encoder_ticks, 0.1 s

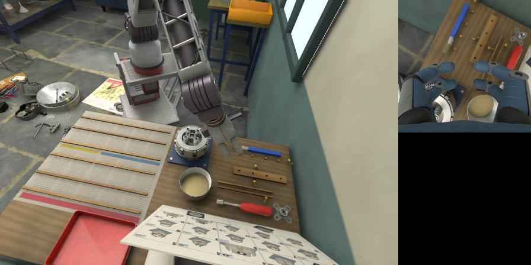R joints 1 41 87 33 50 -13, 947 98 121, 12 42 -90, 98 -17 6, 31, tips 18 -23 130, 18 23 130, -18 24 131, -18 -23 131. Torso joints 391. Camera 1223 -175 626, -56 31 -77, 43 90 5
2055,2510,3043,2429,2612,1896,31,18,-23,130,18,23,130,-18,24,131,-18,-23,131,391

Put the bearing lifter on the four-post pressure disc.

2037,2563,2964,2449,2576,1988,30,18,-23,130,18,23,130,-18,24,131,-18,-23,131,391
